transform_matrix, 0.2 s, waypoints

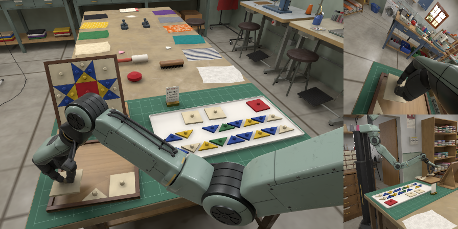R 705 293 73, -1 -1 -100, 81 59 -1, 1, tips 21 41 148, 22 69 150, 8 54 75, -14 52 67. Base. Camera 245 339 583, 53 -57 -63, -73 -69 0
matrix: -0.593 0.805 -0.007 0.705 0.805 0.593 -0.007 0.293 -0.002 -0.010 -1.000 0.073; gripper: 0.001; thumb: 0.021 0.041 0.148; index: 0.022 0.069 0.150; middle: 0.008 0.054 0.075; ring: -0.014 0.052 0.067
base: 0.000 0.000 0.000

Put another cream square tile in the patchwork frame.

matrix: -0.596 0.803 -0.001 0.708 0.803 0.596 0.001 0.296 0.002 0.000 -1.000 0.059; gripper: 0.000; thumb: 0.022 0.050 0.146; index: 0.023 0.061 0.147; ring: -0.013 0.051 0.068
